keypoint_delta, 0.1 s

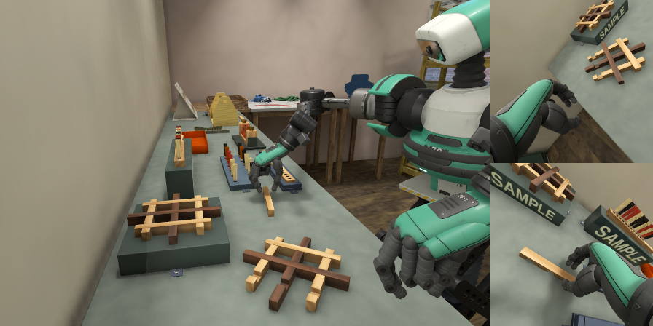R 61 354 836, -1 100 0, -100 -1 -3, 29, tips 15 25 125, 24 69 125, 7 69 126, -10 40 66, -22 39 59. L 212 266 309, 0 100 0, 99 0 -15, 27, tips 15 -26 124, 24 -68 125, 6 -68 125, -10 -40 66, -21 -39 60. Base. Camera 396, 0 31 95, 100 1 0

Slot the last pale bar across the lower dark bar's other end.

R501515500495501499504501499t500500500i500500500m500499500r500500500l500500500 L500500500505500500496500501t500500500i500501500m500500500r500500500l500500500 B500500500
